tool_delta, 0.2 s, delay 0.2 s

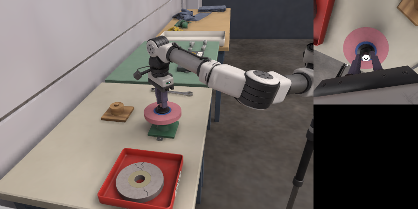R -13 476 846, 0 100 1, -50 -1 86, 29. Base. Camera 1467, -3 50 87, 100 7 0

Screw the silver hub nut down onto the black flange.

R500500500500500388500 B500500500
